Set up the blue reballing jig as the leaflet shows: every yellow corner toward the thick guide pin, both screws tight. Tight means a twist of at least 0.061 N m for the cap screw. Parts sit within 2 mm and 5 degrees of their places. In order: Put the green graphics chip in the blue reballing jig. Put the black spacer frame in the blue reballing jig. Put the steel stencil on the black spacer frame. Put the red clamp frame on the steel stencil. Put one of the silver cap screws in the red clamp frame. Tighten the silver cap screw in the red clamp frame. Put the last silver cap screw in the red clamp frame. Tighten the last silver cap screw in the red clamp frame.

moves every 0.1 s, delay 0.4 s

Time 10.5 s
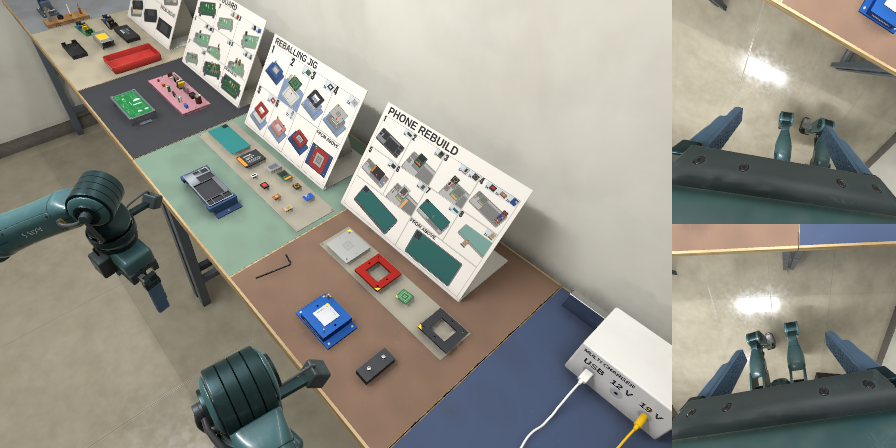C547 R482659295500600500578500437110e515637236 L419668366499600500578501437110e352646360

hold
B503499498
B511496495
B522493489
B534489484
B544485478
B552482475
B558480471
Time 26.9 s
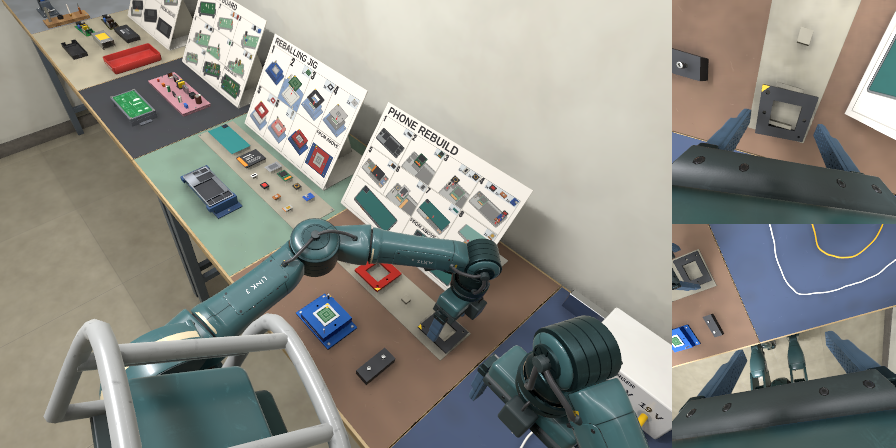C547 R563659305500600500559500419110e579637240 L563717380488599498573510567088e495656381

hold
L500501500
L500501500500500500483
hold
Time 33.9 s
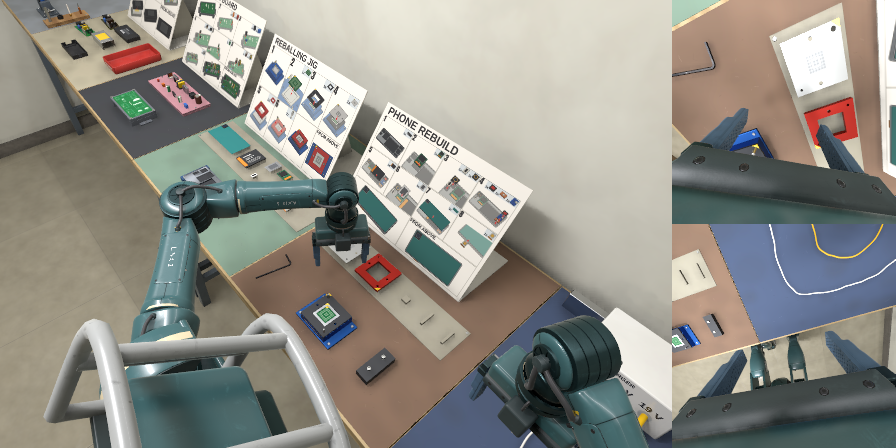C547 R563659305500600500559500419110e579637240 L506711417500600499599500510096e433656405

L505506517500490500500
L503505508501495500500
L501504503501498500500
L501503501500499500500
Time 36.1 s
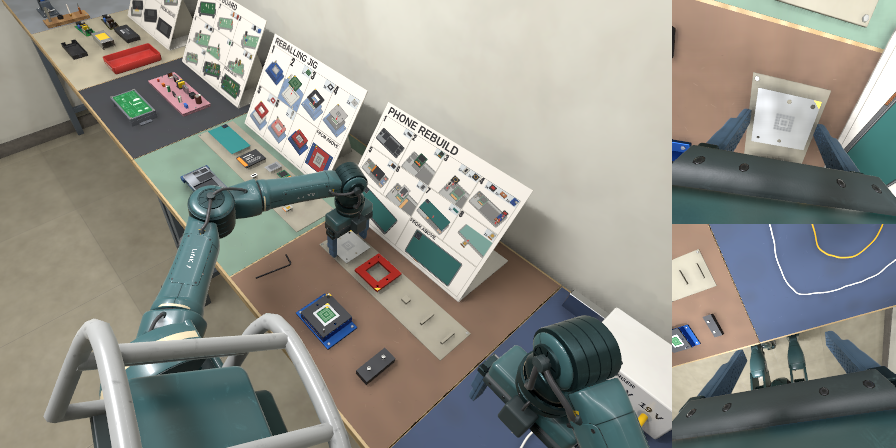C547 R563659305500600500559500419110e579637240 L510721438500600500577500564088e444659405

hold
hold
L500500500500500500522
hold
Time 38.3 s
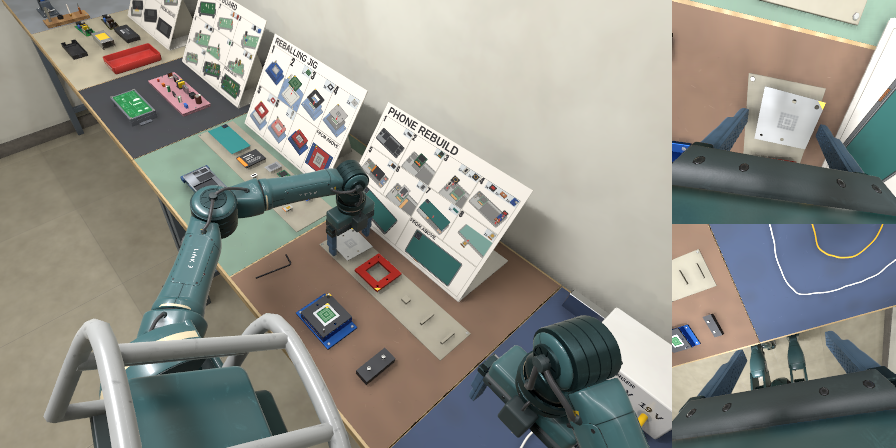C547 R563659305500600500559500419110e579637240 L511721439499600500579501561095e446659405

hold
L501500500500500500485
hold
hold
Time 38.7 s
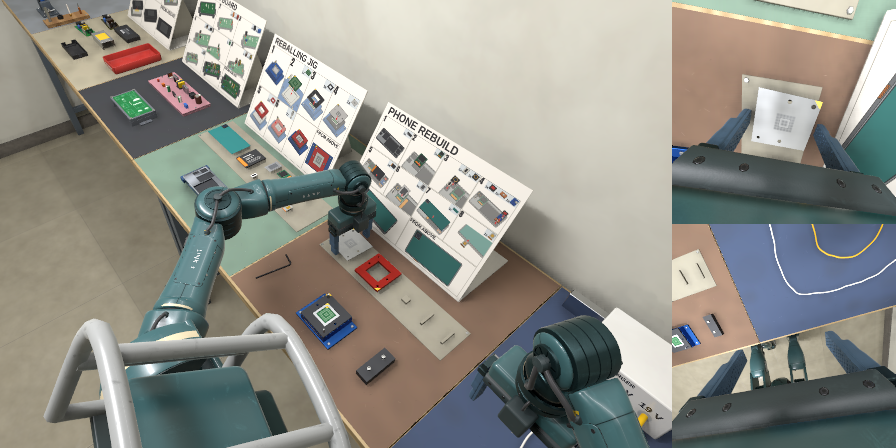C547 R563659305500600500559500419110e579637240 L512722440499600500581501559088e447660405

hold
L500500499500500500491
hold
hold
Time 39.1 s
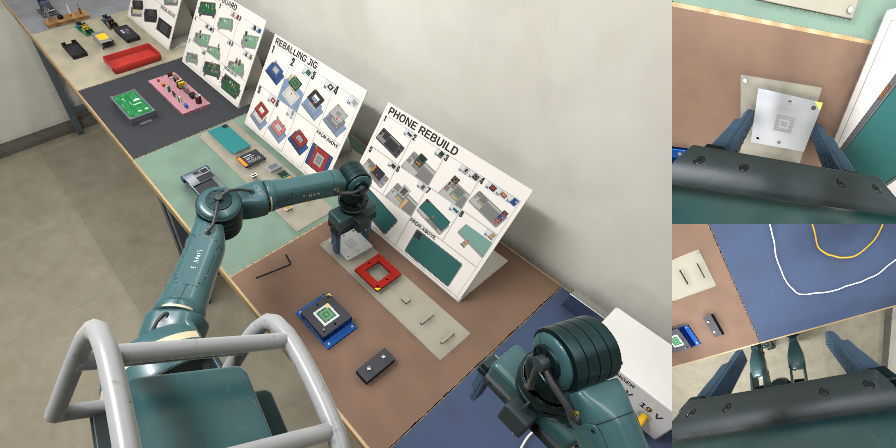C547 R563659305500600500559500419110e579637240 L512722440499600500581501559080e448660405

hold
L499491500
L499482499
L497472489
L494470477500499500500
L490478463500498500500
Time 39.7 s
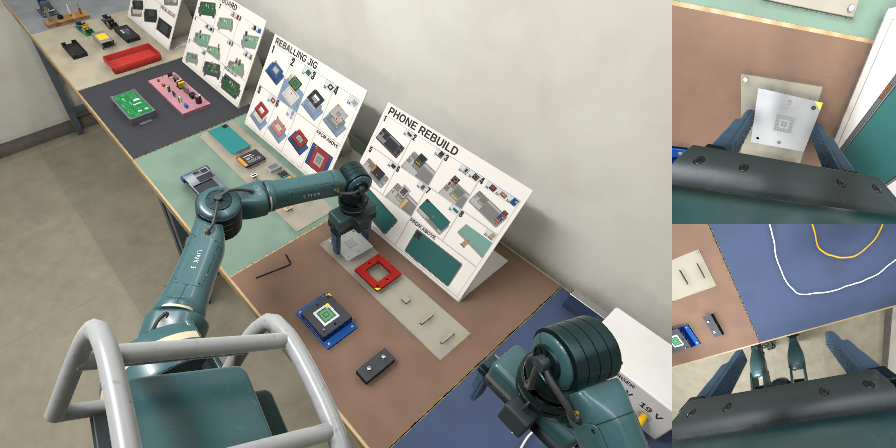C547 R563659305500600500559500419110e579637240 L512722440499600500581501559079e447660405

L487491452
L486498446499498500500e473497499
L486500445499497500500e475496498
L486500445e480498498
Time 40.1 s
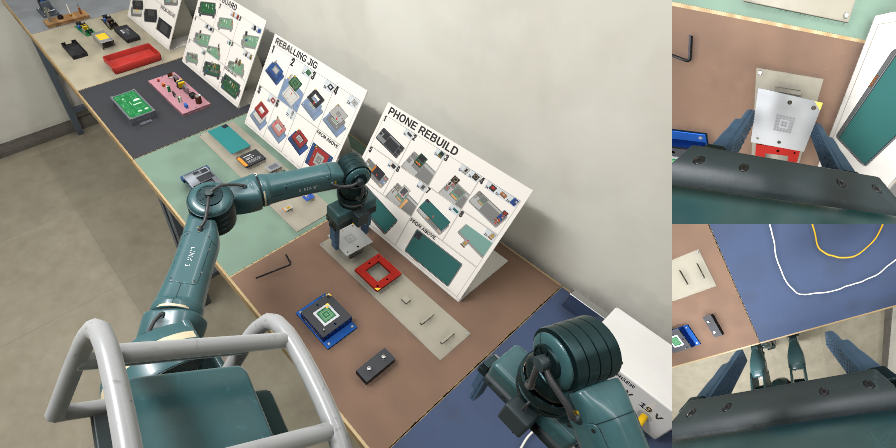C547 R563659305500600500559500419110e579637240 L512714437499600500581501559079e443656405

L486501446500498501500
L487501450
L488501455499498500500
L490503464
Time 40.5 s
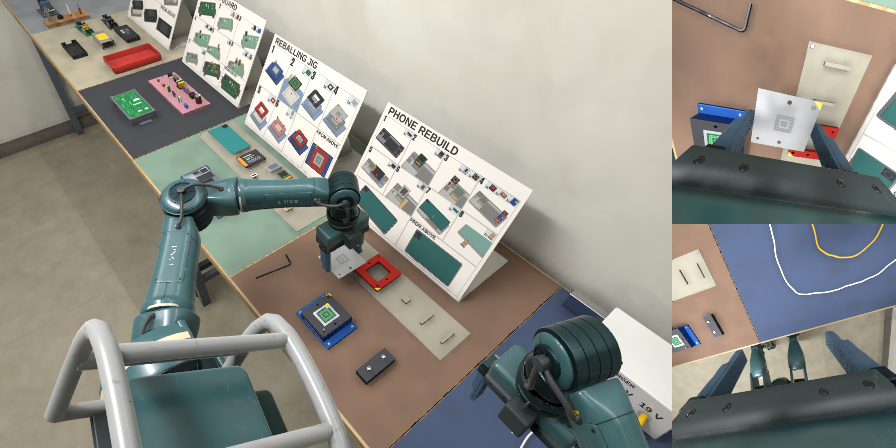C547 R563659305500600500559500419110e579637240 L506710414500600500579500562079e432654404

L493506472
L496507483
L498507491
L499505496
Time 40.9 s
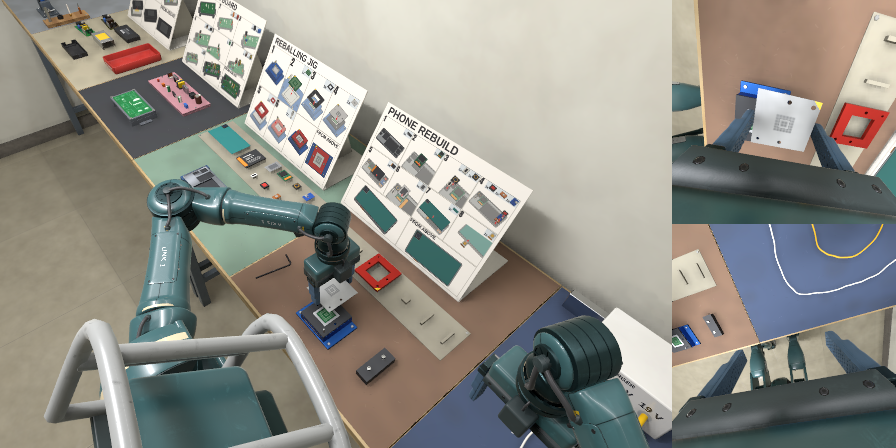C547 R563659305500600500559500419110e579637240 L501710396499600501578500563079e427655404

hold
L500501500
hold
hold
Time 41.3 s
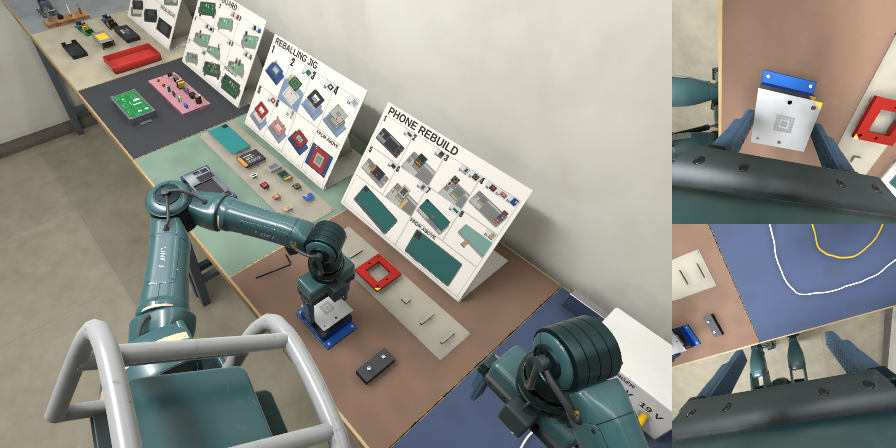C547 R563659305500600500559500419110e579637240 L499712386499600500577500564079e427655404

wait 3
L499502501
L499503501501499499500
L499503500
L500502500500500500500
L500503500
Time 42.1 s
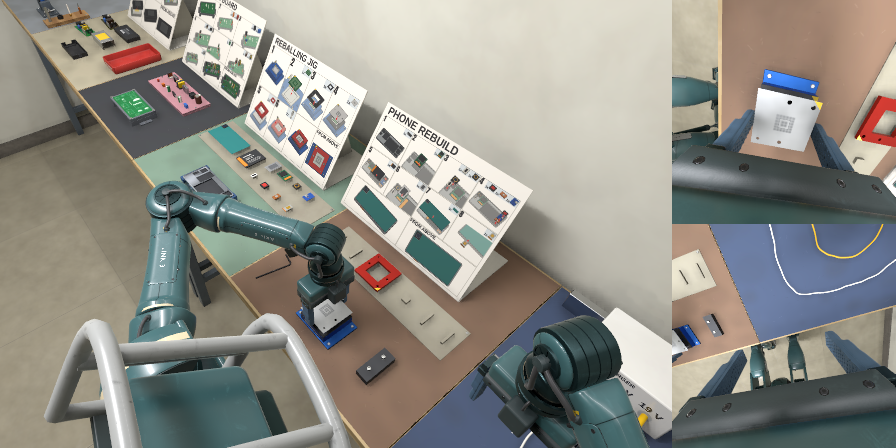C547 R563659305500600500559500419110e579637240 L499713385499600500577500564079e427656404

L500503500
L500504500
L500504500
L500504500
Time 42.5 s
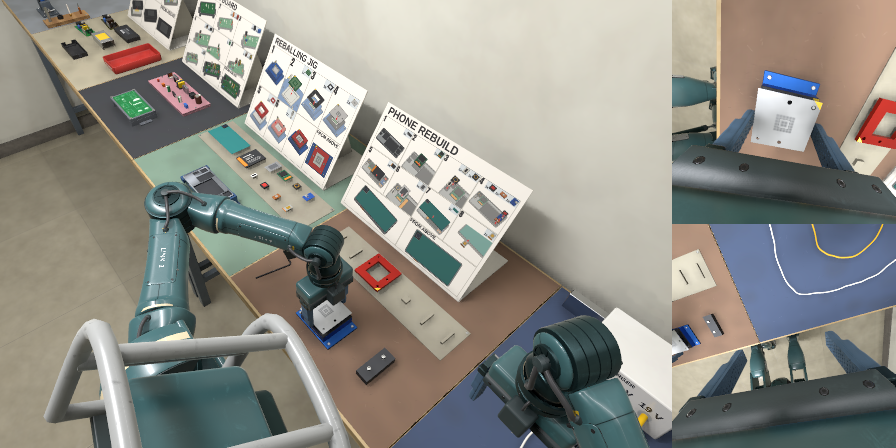C547 R563659305500600500559500419110e579637240 L498714385500600501576500565079e426656404

L500504500
L500503500
L500502500
hold
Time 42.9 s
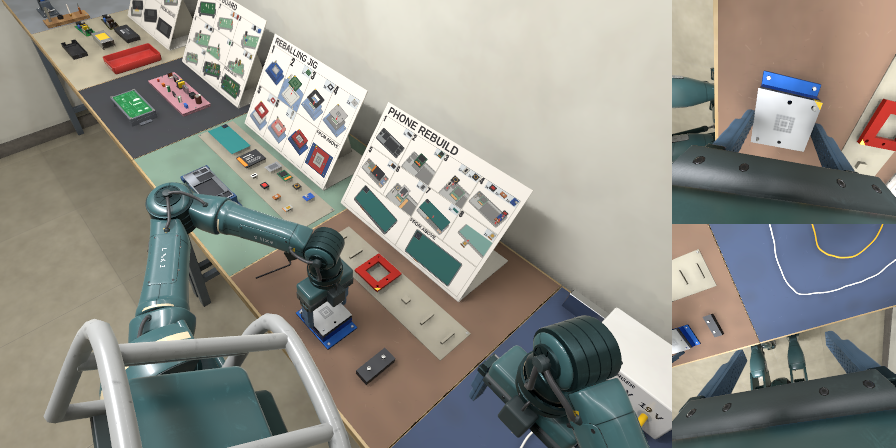C547 R563659305500600500559500419110e579637240 L498716385500600500577500564079e426657404

hold
L500501500500500500514
L500501500500500500506
hold
hold
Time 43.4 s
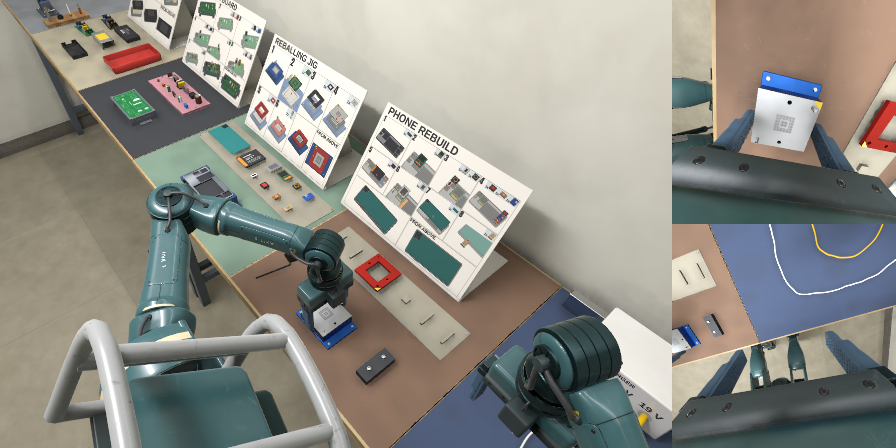C547 R563659305500600500559500419110e579637240 L498717385500600500577500564079e426657404

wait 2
L501493501
L503486503500500500511
L512483513
L522486523e517491501
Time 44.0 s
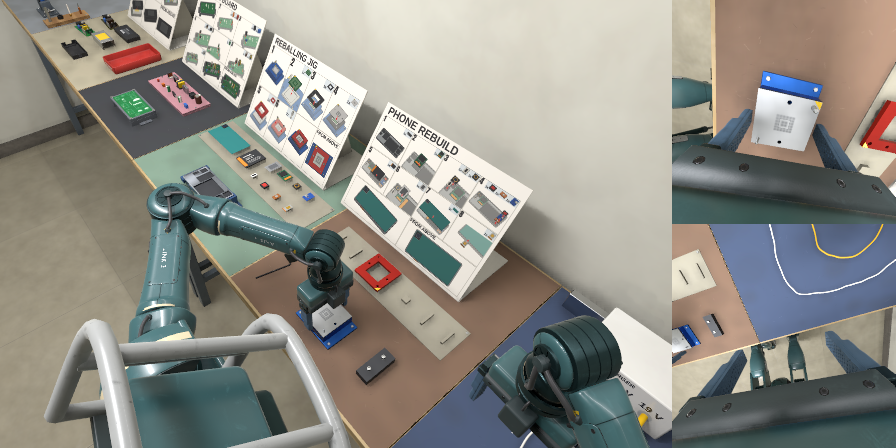C547 R563659305500600500559500419110e579637240 L498717385500600500577500564085e427657404

L531492532e524493502
L535497536e530494501
L535501537
L534500536
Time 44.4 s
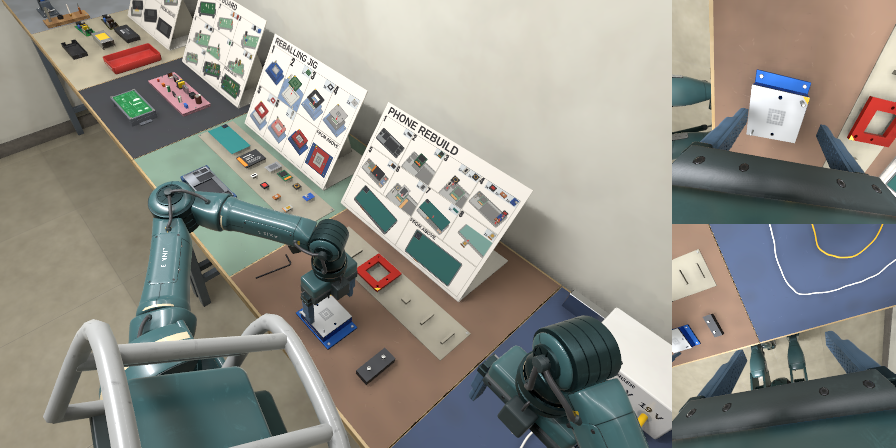C547 R563659305500600500559500419110e579637240 L502712389500600500576500564096e428656404

L531500532
L528501528
L522502523501500499500
L517504519
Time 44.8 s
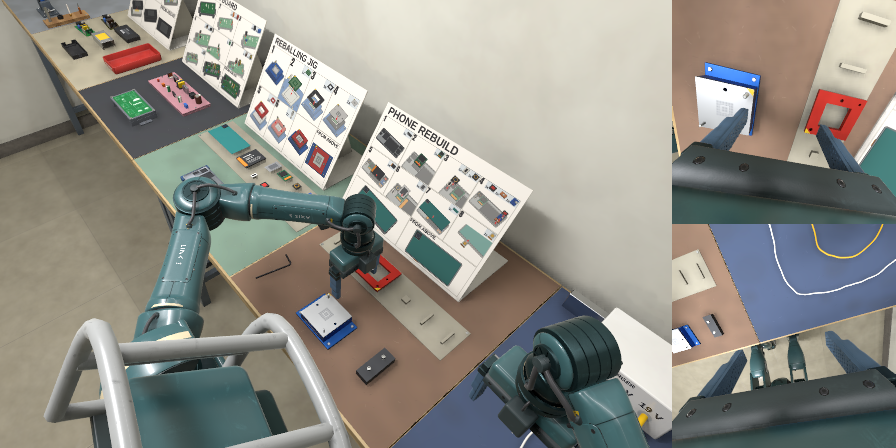C547 R563659305500600500559500419110e579637240 L514711402499600500576501564096e440653404

L511504512
L506504506
L503503503
hold
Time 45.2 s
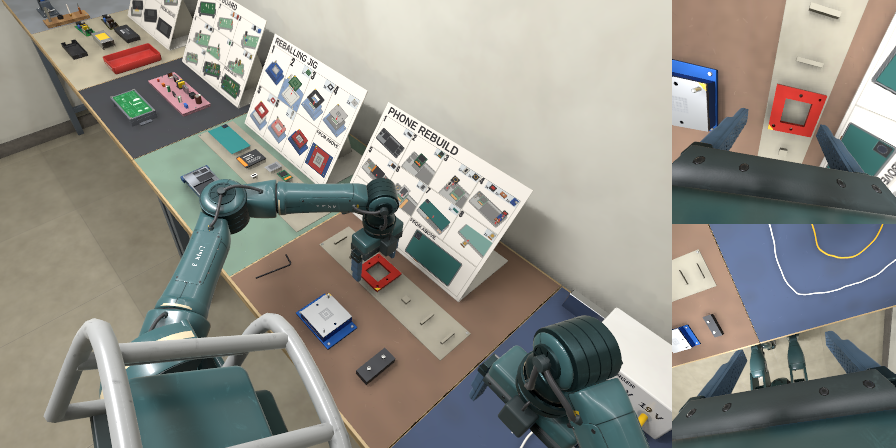C547 R563659305500600500559500419110e579637240 L526711415499600500576500564096e452654404

L501501501
hold
L500500500
hold
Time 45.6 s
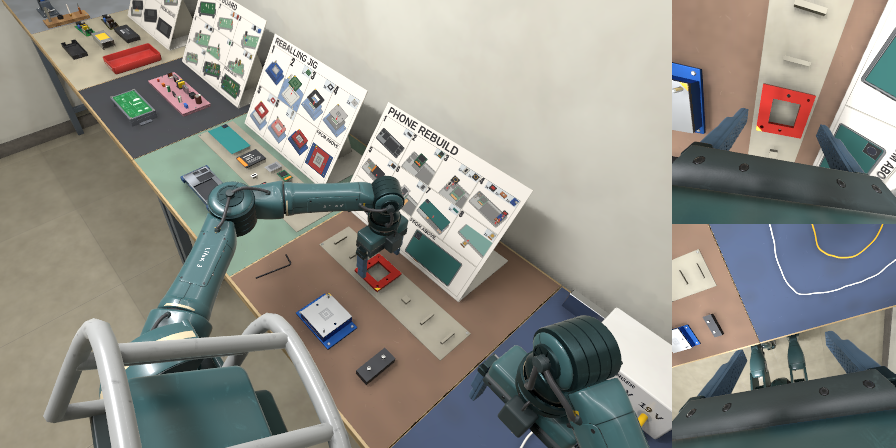C547 R563659305500600500559500419110e579637240 L528713418500600500577500564096e455655403

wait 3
L500506499499500500492
L500512499
L500517499
L500517500
L500513500
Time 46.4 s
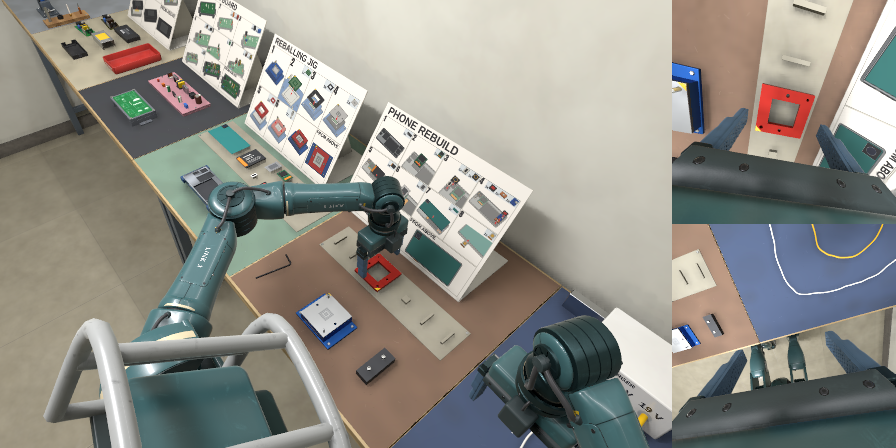C547 R563659305500600500559500419110e579637240 L528713418500600501577500564096e455655403

L500508500
L500505500
hold
L500501500
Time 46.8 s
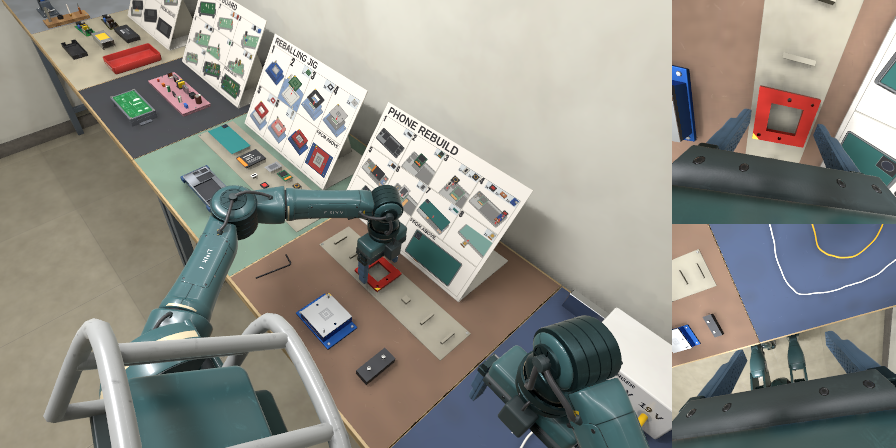C547 R563659305500600500559500419110e579637240 L528719417500600500577500564088e455657403

L500500500500500500483
hold
hold
hold
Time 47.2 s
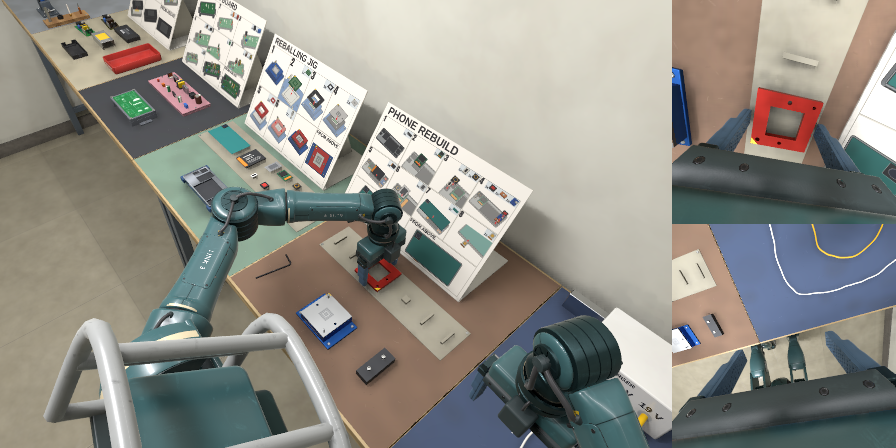C547 R563659305500600500559500419110e579637240 L528721417500600500577500564088e456658403

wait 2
L500491500500498500500
L499483499500493500500e498489499
L496476496500480500500
L492476491500468500500
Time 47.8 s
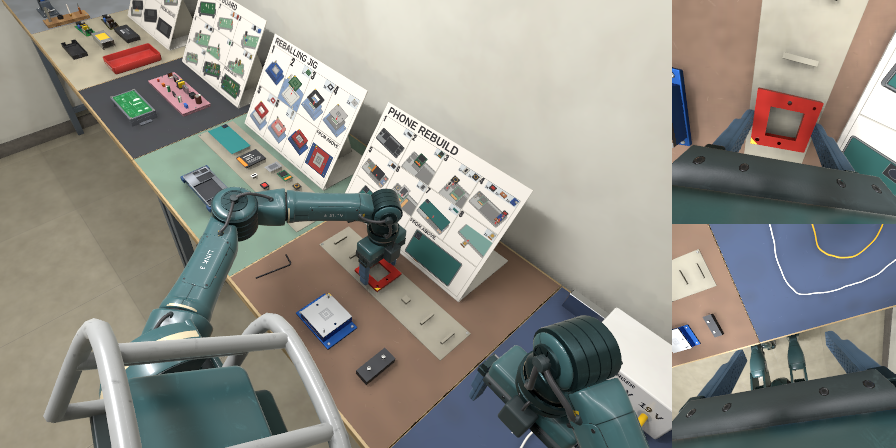C547 R563659305500600500559500419110e579637240 L528721417500600500577500564079e456658403

L488482487500460500500
L485489484499456500500
L484495484499454500500
L484498484499454500500
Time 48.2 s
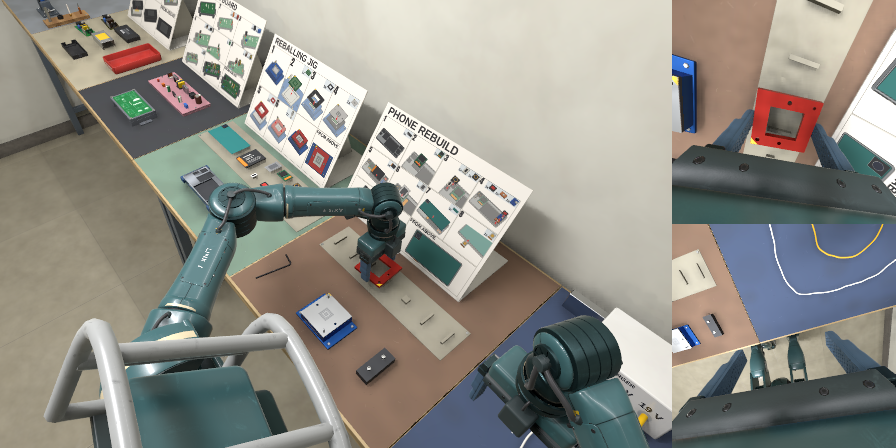C547 R563659305500600500559500419110e579637240 L528715417500600500567500574079e455655403

L485499485500454500500e485496501
L486500485499454500500e486494500
L486500485499454500500
L486500485499454500500
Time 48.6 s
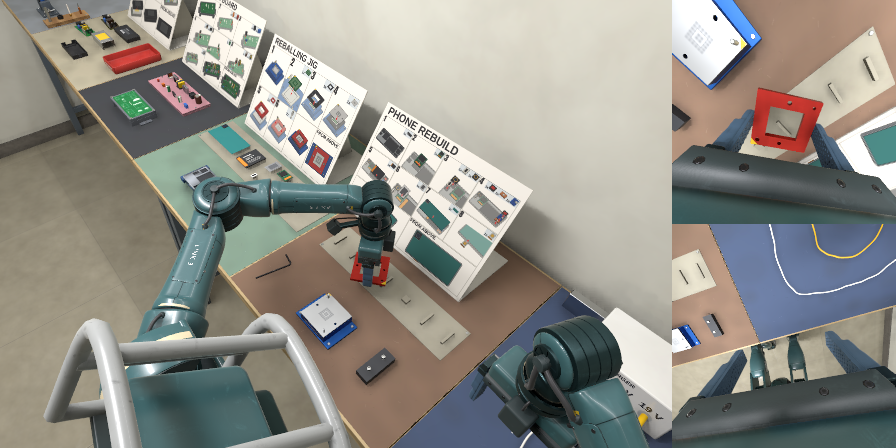C547 R563659305500600500559500419110e579637240 L523710411500600500521500598079e448652404

L486499486500454500500
L486500486500454501500
L485500485499454501500
L485500484499454500500e488498499
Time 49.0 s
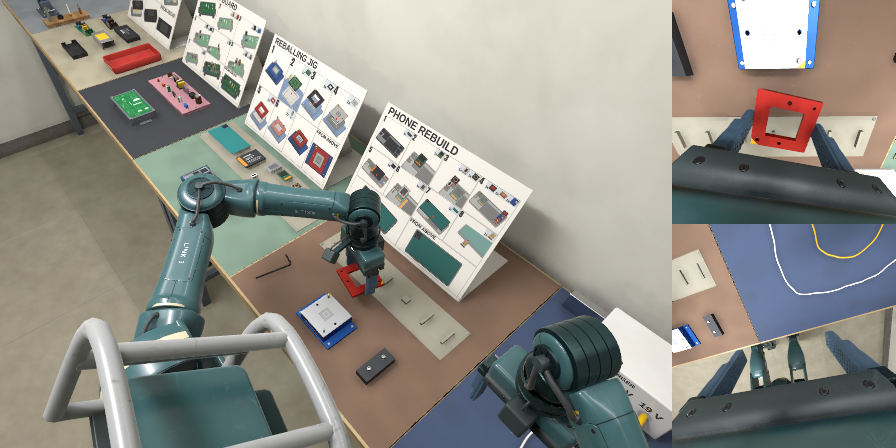C547 R563659305500600500559500419110e579637240 L516710404500600500448500586079e441651404

L485500484499454500500e488495498
L484500483499455500500
L484500483499458500500
L485501484500462500500
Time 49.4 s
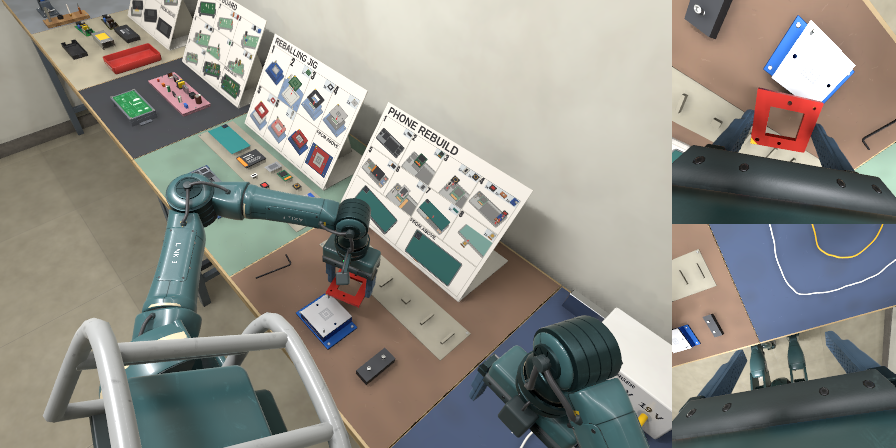C547 R563659305500600500559500419110e579637240 L510710398500600501407499536079e436651404

L487502486500469501500
L488503488499475501500
L492504492499483500500
L495505495500490500500
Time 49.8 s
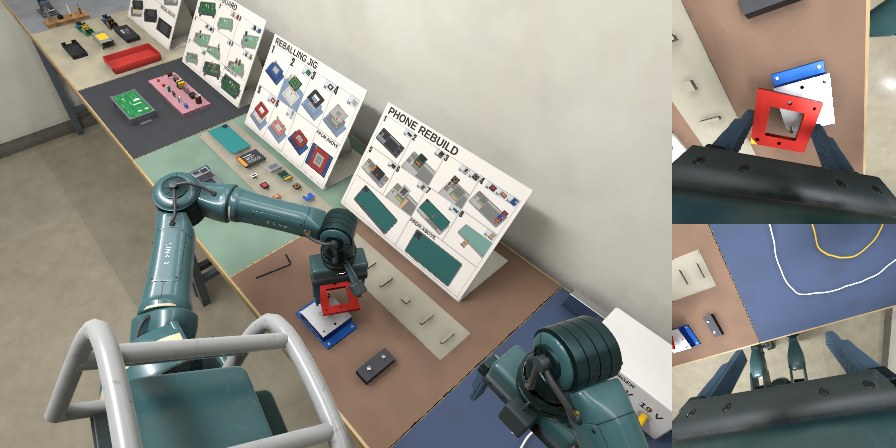C547 R563659305500600500559500419110e579637240 L504710391500600500404500473079e431650403

L498504498500495500500
L499502499
hold
L500500499500500500500
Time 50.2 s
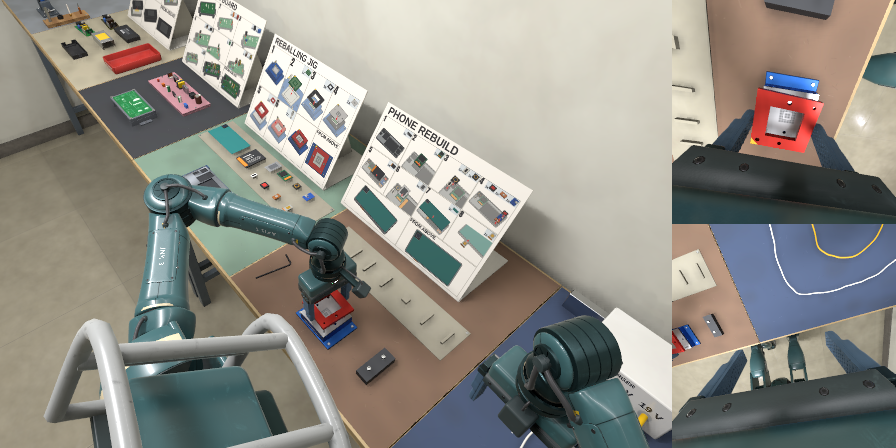C547 R563659305500600500559500419110e579637240 L499711386499600500419499441079e427651403

hold
hold
hold
hold
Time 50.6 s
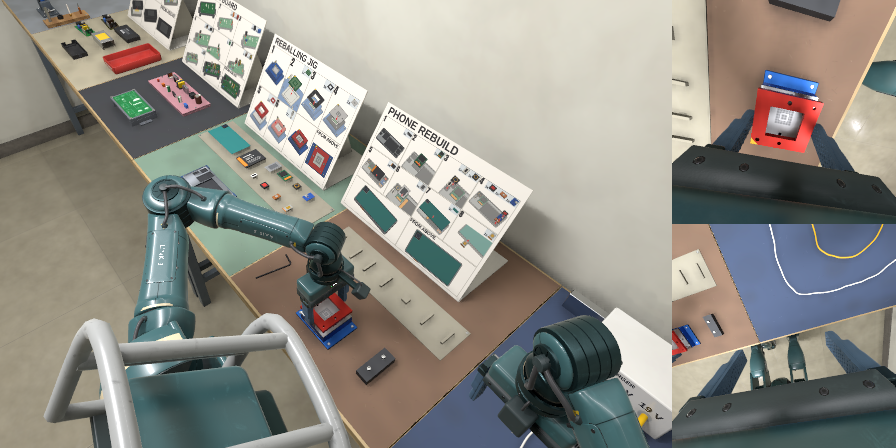C547 R563659305500600500559500419110e579637240 L499712385499600500423499436079e427651403

L500501500
L500502500500500501500
L500503500
L500502500
L500502500
L500503500
L500504500
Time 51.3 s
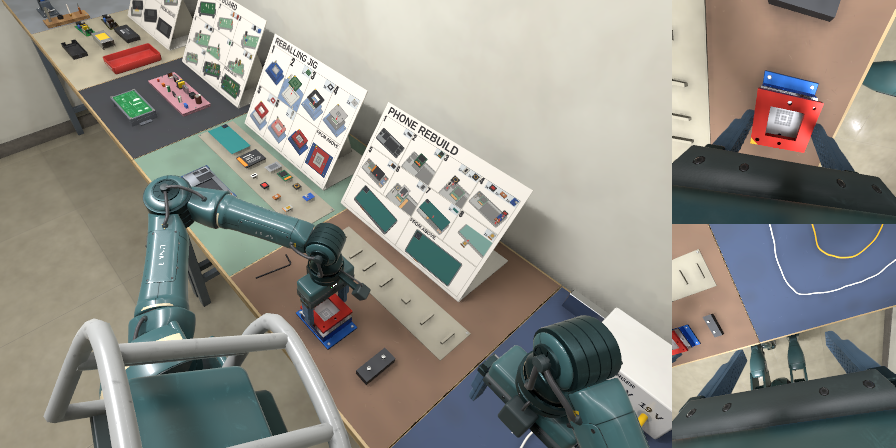C547 R563659305500600500559500419110e579637240 L499713385499600500423499436079e427651403

L500506500
L500506500
L500504500
L500503500
